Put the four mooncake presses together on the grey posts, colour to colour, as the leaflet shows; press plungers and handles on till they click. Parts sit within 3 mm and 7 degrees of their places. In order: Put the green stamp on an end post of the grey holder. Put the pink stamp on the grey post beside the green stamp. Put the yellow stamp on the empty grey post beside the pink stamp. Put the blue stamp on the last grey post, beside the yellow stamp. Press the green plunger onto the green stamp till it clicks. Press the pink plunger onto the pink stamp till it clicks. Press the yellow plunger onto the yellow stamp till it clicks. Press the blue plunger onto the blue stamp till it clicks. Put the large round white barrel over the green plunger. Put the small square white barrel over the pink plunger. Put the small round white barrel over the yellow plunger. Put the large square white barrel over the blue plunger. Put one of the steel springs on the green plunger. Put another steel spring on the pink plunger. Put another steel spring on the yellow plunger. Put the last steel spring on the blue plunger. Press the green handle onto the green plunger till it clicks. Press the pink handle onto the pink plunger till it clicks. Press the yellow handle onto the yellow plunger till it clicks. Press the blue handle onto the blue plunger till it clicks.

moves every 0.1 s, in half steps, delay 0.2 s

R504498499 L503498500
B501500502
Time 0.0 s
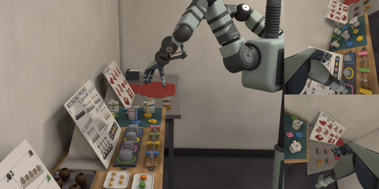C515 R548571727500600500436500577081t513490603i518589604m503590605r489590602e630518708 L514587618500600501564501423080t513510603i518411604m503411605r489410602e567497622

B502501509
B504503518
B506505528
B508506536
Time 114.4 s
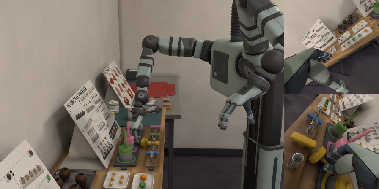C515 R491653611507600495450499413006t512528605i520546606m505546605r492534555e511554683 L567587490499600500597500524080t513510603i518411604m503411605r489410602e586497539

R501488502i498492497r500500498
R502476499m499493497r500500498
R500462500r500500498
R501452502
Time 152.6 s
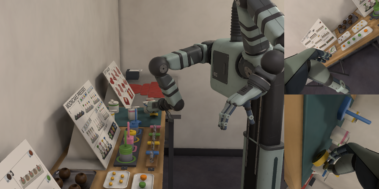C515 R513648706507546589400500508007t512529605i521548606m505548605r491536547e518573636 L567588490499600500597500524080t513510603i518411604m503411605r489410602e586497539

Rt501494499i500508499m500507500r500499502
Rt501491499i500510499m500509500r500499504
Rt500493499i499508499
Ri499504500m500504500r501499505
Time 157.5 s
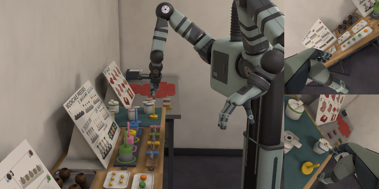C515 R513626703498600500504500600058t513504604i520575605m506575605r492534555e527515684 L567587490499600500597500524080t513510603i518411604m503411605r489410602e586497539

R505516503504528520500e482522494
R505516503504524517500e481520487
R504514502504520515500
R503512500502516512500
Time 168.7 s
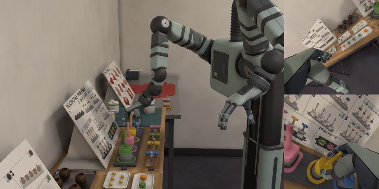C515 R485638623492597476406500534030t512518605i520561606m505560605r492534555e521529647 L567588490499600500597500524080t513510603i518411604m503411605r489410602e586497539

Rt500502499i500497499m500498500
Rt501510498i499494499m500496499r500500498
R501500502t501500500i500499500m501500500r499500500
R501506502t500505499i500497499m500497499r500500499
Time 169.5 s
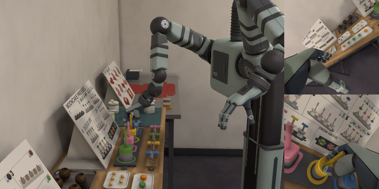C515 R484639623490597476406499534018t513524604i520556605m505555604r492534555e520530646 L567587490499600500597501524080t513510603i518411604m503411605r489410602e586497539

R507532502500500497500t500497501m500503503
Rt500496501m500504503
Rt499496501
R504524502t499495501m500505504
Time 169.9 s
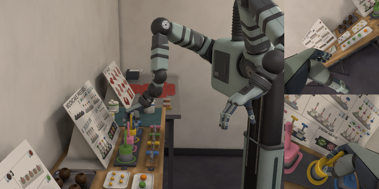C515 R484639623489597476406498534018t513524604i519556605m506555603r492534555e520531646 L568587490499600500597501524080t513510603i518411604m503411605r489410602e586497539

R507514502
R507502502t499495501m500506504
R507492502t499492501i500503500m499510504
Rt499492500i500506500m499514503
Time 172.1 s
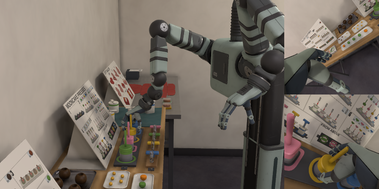C515 R485643622491597476406500534056t512505605i520574606m505573605r492534555e519533645 L567587490499600500597500524080t513510603i518411604m503411605r489410602e586497539

Rt500504500i500496500m500495500
Rt500504500i500496500m500495500
Rt500504500i500496500m500495500
Rt500499500i500495500m500499500
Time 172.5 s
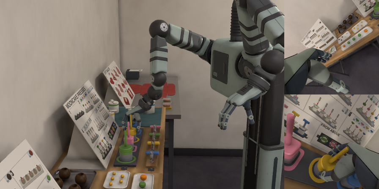C515 R485643622491597476406500534044t513511605i519569606m505566605r492534555e519533645 L567588490499600500597500524080t513510603i518411604m503411605r489410602e586497539

Ri500495500
Ri500495500
Rt500504499i500498499m500497499
Rt501512499i500495499m500494499r500500498
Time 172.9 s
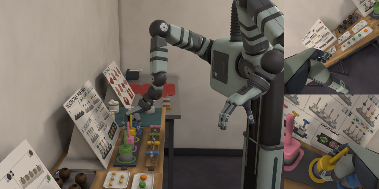C515 R485643623491597476406500534042t512510605i520564606m505566605r492534555e519533645 L567587490499600500597500524080t513510603i518411604m503411605r489410602e586497539

Rt501519497i499491498m500491498
Rt502520496i499490498m500490497r500500497
Rt501514498i499491499m500492498
R503496503r500500498
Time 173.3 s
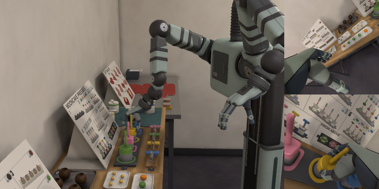C515 R485643622491597476406500534038t513513604i520564605m505565605r492534553e519533645 L567588490499600500597500524080t513510603i518411604m503411605r489410602e586497539

R503494503r500500498
R501492502r500500498
R501494502
R501496504r500501498
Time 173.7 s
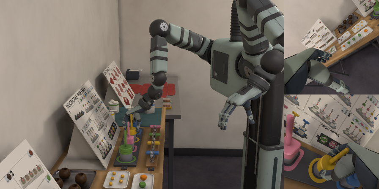C515 R485642622491597476406500534038t513513605i520563606m505564605r492534550e520532645 L567588490499600500597500524080t513510603i518411604m503411605r489410602e586497539

R501498504
hold
Rr500501498
hold
R501504502
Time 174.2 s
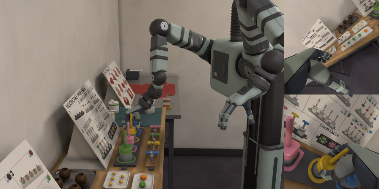C515 R485641623491597476406500534038t513513605i520563606m505564605r492535548e520532646 L567588490499600500597500524080t513510603i518411604m503411605r489410602e586497539

R498510501t501510499i499495499m500495499
Rt500503500i500498500m500498500
R500502503t500499500i500501500m500501500r500500501
hold
Ri500501500m500501500
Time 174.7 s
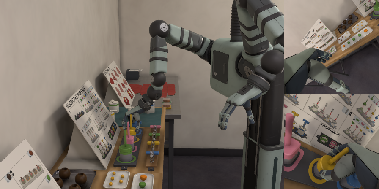C515 R484643623491597476406500534041t513511605i520564606m505565605r492536547e519533645 L567587490499600500597500524080t513510603i518411604m503411605r489410602e586497539

Rt500499500i500501500m500501500
Rt500497500i500503500m500503500
Rt500494500i500508500m500506500r500499502
Rt500492500i500510500m500509500r500499504
Rt500495500r500499505
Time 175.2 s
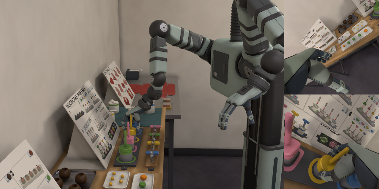C515 R484643623491597476406500534048t513508605i520568606m505569605r492535548e519533645 L567588490499600500597500524080t513510603i518411604m503411605r489410602e586497539

Rr500499504
Rr500499503
R501496502m500501500r500500502
R502482506e502490512
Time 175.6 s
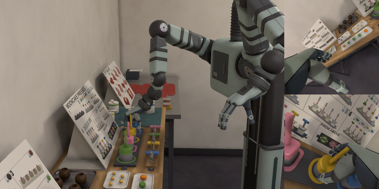C515 R484643623491597476406500534060t513503605i520575606m505575605r492534554e519533645 L567588490499600500597500524080t513510603i518411604m503411605r489410602e586497539

R502466512500502500500r500500501e507474518
R503452526500506500500e512460527
R507448543500510500500
R510454569500514500500
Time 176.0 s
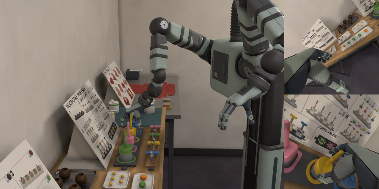C515 R485636626491597477407500537060t513503605i520576606m505576605r492534555e521528649 L567588490499600500597500524080t513510603i518411604m503411605r489410602e586497539

R509466590500518500500
R510476603500522500500
R510484610500524500500
R512490612500524500500
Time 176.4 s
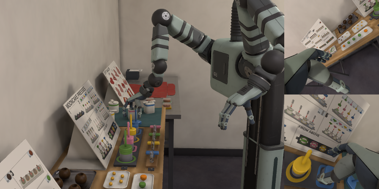C515 R486629642488597478412500547060t513503605i520576606m505576605r492534555e523520660 L567587490499600500597500524080t513510603i518411604m503411605r489410602e586497539

R512494609500524500500
R512500606500522500500
R511506599500522500500
R510510585500518500500
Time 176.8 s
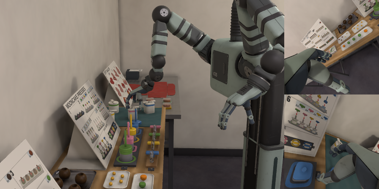C515 R488628664484597480421500561060t513503605i520576606m505576605r492534555e524518674 L567587490499600500597500524080t513510603i518411604m503411605r489410602e586497539

R507510569500514500500
R506508552501510502500
R505504535501508502500
R504502517
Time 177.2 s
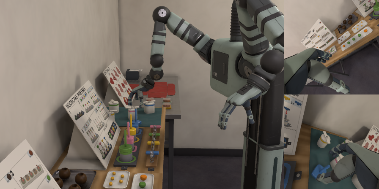C515 R489630679482597482428500569060t513503605i520576606m505576605r492534555e525519685 L567587490499600500597500524080t513510603i518411604m503411605r489410602e586497539

hold
hold
hold
hold
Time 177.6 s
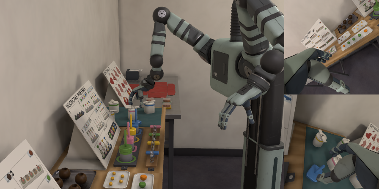C515 R489631681482597483429499571060t513503605i520576606m505576605r492534555e525520686 L567587490499600500597500524080t513510603i518411604m503411605r489410602e586497539

hold
R500498500
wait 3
R503514500e491516505
R504530502e481530502
R503546503499500498500
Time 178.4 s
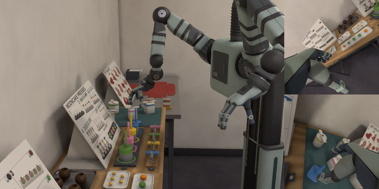C515 R489631681482597483429499570060t513503605i520576606m505576605r492534555e524520686 L567587490499600500597500524080t513510603i518411604m503411605r489410602e586497539

R501556502
R503562500
R503560500
R503556500
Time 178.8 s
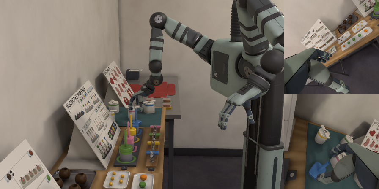C515 R489641681483597482429500571060t513503605i520576606m505576605r492534555e518531685 L567587490499600500597500524080t513510603i518411604m503411605r489410602e586497539

R503550500
R501538502
R501526502
R503514500
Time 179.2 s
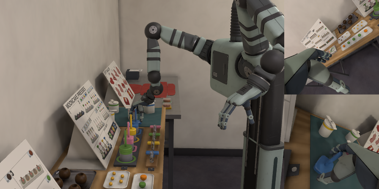C515 R489652681483597482429500570060t513503605i520576606m505576605r492534555e514541683 L567587490499600500597500524080t513510603i518411604m503411605r489410602e586497539

hold
hold
Rt500501500m499498501
Rt500504500i500496500m499494501
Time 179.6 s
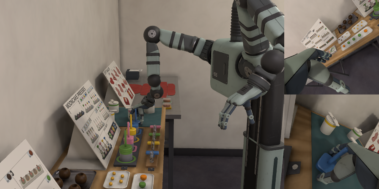C515 R489655681482597483429499571061t513503605i520576606m506577604r492534555e513542682 L567587490499600500597501524080t513510603i518411604m503411605r489410602e586497539

hold
Rt500504500
Rt500504500i500496500
Rt500504500i500496500
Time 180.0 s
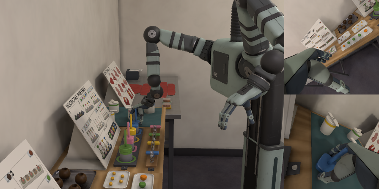C515 R489654681482597483429499571053t513507605i520571606m505575605r492534555e513542682 L567587490499600500597500524080t513510603i518411604m503411605r489410602e586497539

Rt500504500i500496500m500495501
Rt500504500i500496500
Rt500504500i500495500m500495500
Rt500499500i500500499
Rt500499500i500499500m499500500
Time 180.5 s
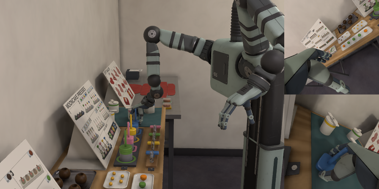C515 R489654681482597483429499571048t513510605i520567606m506575605r492534555e513542682 L567587490499600500597500524080t513510603i518411604m503411605r489410602e586497539

Rt500508499i499496499m499496500r500500499
Rt501516498i499491499m499492500r500500497
Rt502521496i499489498m500489499
R504500499t502518497m500488499r500500498
R505488496499498498500t502518497i499485498m499488499r500500498
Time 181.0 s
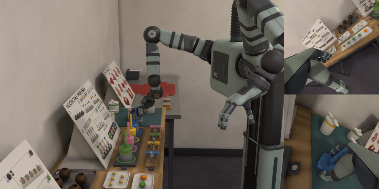C515 R489655681482597483429499570044t512514604i520568605m506574605r492534553e513542682 L567587490499600500597500524080t513510603i518411604m503411605r489410602e586497539

R502472493499496498500i498483498m499493500r500500498
R500452484500490500500t503519496r500500498
R500442472500484500500t503520496i498485498r500500498
R500442459500476500500
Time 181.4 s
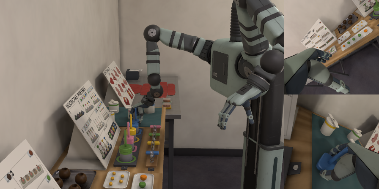C515 R489651680483597482428500569042t512513604i520567605m505568605r492534551e515537683 L567587490500600500597500524080t513510603i518411604m503411605r489410602e586497539

R497448448499470498500r500501498
R496454444499466498500
R494460443500466500500
R496466441498464501500
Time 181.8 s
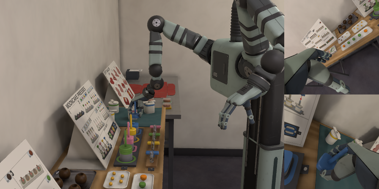C515 R488640671487597479416500555042t512513604i520567606m505568605r492534549e520526683 L567587490499600500597500524080t513510603i518411604m503411605r489410602e586497539

R495472440498464501500r500501499
R496484444500468500500
R497496448500470500500
R497508456500474500500
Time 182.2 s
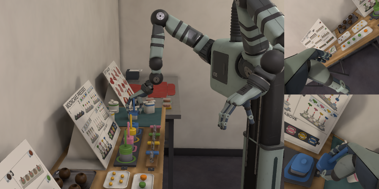C515 R487633657492597477404500530042t512513604i520567606m505568605r492536547e523522683 L567587490499600500597500524080t513510603i518411604m503411605r489410602e586497539

R498518466499480498500
R501522476497486500500
R500518484498490501500
R502510493
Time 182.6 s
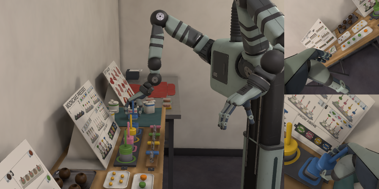C515 R487636649497597476401500516042t512513604i520567606m505568605r492536547e520525683 L567587490499600500597500524080t513510603i518411604m503411605r489410602e586497539

R502504499500498500500
hold
hold
R501504502t503524494i499483496m500493498
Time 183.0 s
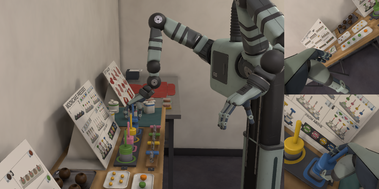C515 R487638648497597476401500512042t512513604i520567606m505568605r492536547e519527682 L567587490499600500597500524080t513510603i518411604m503411605r489410602e586497539

R501512502500500503500t504532490i498479495m500489497
R503514500t504533489i498478495m500488497
R503514500t504535489i498477495m500487497
R501512502t504531490i498479495m500489497
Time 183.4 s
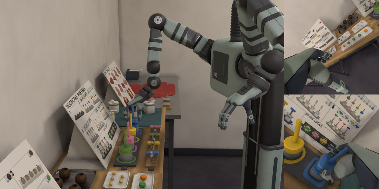C515 R487639648496597476401499512041t512514604i520567605m505568605r492536547e518529682 L567587490499600500597500524080t513510603i518411604m503411605r489410602e586497539

R503514503t503525494i498482497m500492499r500501499
R503514503
R501516502
R501518502t503529492i499480496m499490498
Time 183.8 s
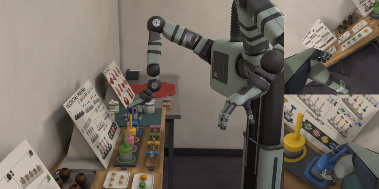C515 R487642648496597476401499512041t512513605i520567606m506568605r492536547e517531682 L567587490499600500597500524080t513510603i518411604m503411605r489410602e586497539

R501524502t504532490i498479495m499489497
R501526502t504535488i498477494m499487497
R501524502
R503520503i498480495m500487497
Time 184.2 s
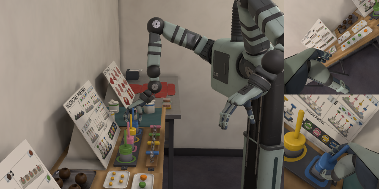C515 R487644648495597475401498512041t513513604i520566605m505567604r492537546e516533681 L568587490499600500597501524080t513510603i518411604m503411605r489410602e586497539

hold
R503508503
R503498503
R503490503
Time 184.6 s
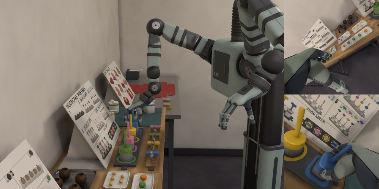C515 R486644648495597475401498512041t513513604i521566605m506567604r492537546e516533681 L567588490499600500597501524080t513510603i518411604m503411605r489410602e586497539

R503482503
R504482502t503532490i498482496m499489498
Rt502526494i498485498m500492499
hold
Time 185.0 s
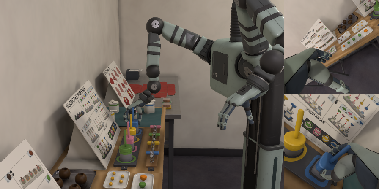C515 R486642648496597476401499512041t512513604i520566605m505567604r492537546e517530682 L567588490500600500597500524080t513510603i518411604m503411605r489410602e586497539

Rm500491498
Rt503525494
R501502502t503524495
R500506500t503521496i499486498m499493499
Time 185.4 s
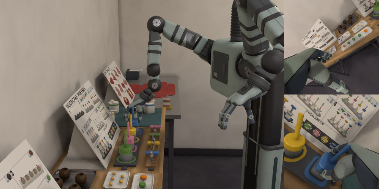C515 R487642648496597476401499512041t512513604i520566606m506568605r492537546e517530682 L567587490499600500597500524080t513510603i518411604m503411605r489410602e586497539

R500512500t502515497i499490498m500495499
R502510499t501505500i500497500m500498500
Rt499500500i500501500m501500500
Rm500501500
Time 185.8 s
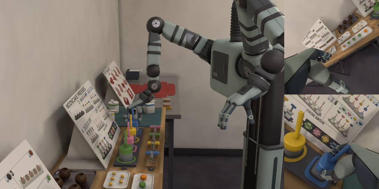C515 R486643648496597476401499512042t512512604i520566606m505568605r492537546e516532681 L567587490499600500597500524080t513510603i518411604m503411605r489410602e586497539

Rt500501500i500501500m500501500
Rt500500499i500501500m500501500
Rt500498500i500503500m500503500
Rt501492500i499506500m500507500r500499503
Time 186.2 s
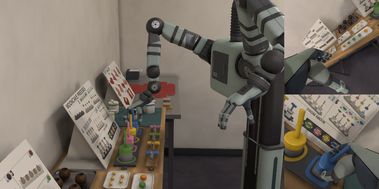C515 R487644647496597476401499512046t512510604i520568606m505569605r492537546e516532681 L567587490499600500597500524080t513510603i518411604m503411605r489410602e586497539

Rt501491500i499508500m500509501r500499504
Rt501494500i500505500m500506501r500499504
R501496502t500498500m500502500r500499505
R501482504m500499500r500499504
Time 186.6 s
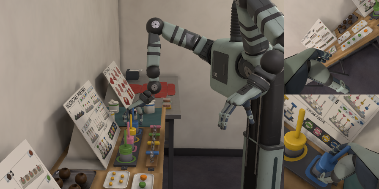C515 R487644648496597476401499512062t512502604i520576606m506578606r492536550e516532681 L567587490499600500597500524080t513510603i518411604m503411605r489410602e586497539

R499466508t500498500i500503500m500501500r500499504
R495452522t500494500i500507500m500505500
R489444537t500493500i500507500m500506500e536458551
R481452562
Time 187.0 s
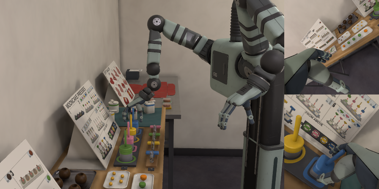C515 R486638649496597476401499512067t512500605i520580606m506579606r492534555e520527684 L567588490500600500597500524080t513510603i518411604m503411605r489410602e586497539

R475464583
R467474599
R464478604500498500500
R464482604
